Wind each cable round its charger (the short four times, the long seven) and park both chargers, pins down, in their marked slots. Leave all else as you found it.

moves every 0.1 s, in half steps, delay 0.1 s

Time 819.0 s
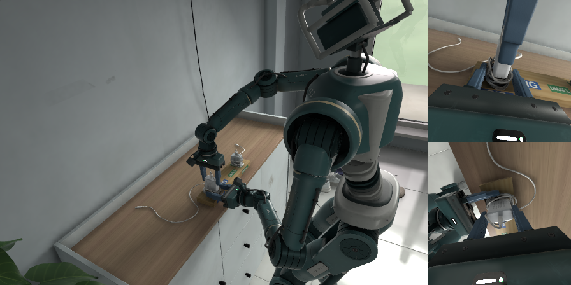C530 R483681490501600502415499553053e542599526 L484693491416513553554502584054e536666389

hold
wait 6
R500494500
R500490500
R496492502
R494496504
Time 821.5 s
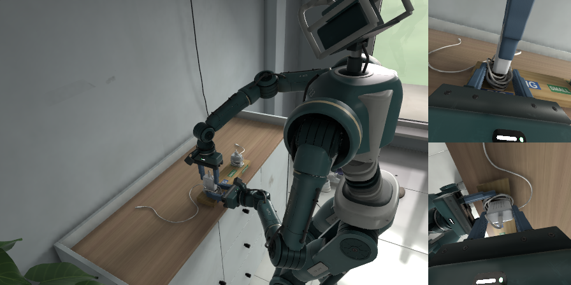C530 R482680491501600502415499553052e542599525 L484693491416513553554502584054e536666389

hold
hold
hold
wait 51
R500498500 L500500500500500500512
R502498498
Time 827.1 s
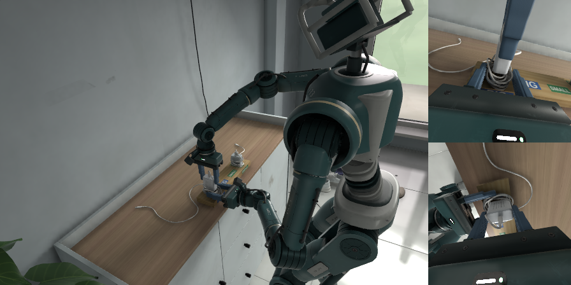C530 R482680491501600502415499553053e542599525 L484693491416513553554502584055e536666389

R504498498
R504498498500498500500
R502498498500488500500
R502498498500478500500
R504500500500470500500
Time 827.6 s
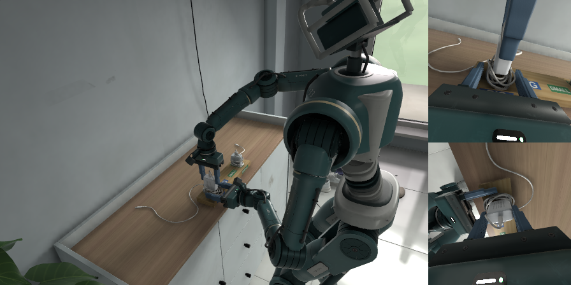C530 R482680491500600502413499550052e542599526 L484693491416513553554502584066e536666389

R502500500500466500500
R502500498500460500500
R502498498500456498500
R502500500498452498500
R502500500498448500500e500498506
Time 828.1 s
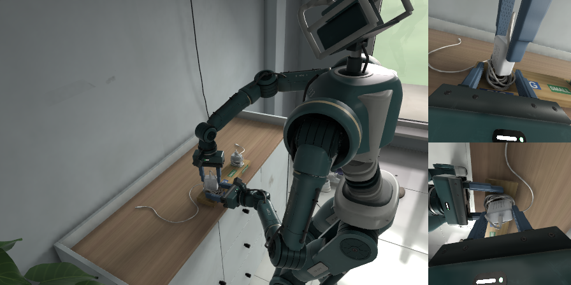C530 R483680490500600503402499518053e542599527 L484693491416513553554502584066e536666389

R502500500500446500500
R502498500500444500500
R500500500500440500500
R500500502500438500500e500500504
R500498500500436500500
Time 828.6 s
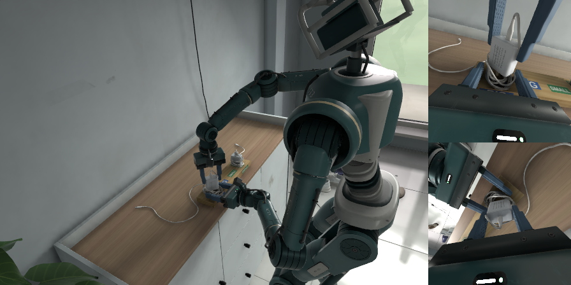C530 R483680491499600502406499466052e543600529 L484693491416513553554502584066e536666389

R498498500500434500500
R500500500500434500500
R500500502500434498500e500498500
R498498500500432498500
R498498500500434500500
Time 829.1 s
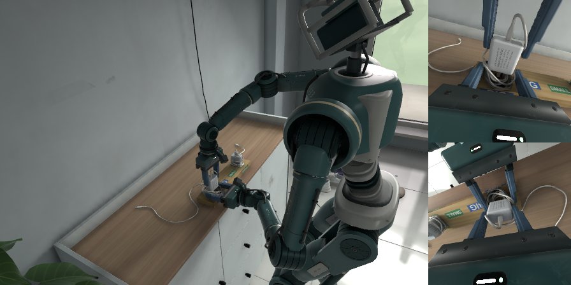C530 R483680491498600501443500418053e543600530 L484693491416513553554503584066e536666389

R500502500498434500500
R500500500498434500500
R500500500500436500500
R500500498500436500500e500500500
R498498498500438500500
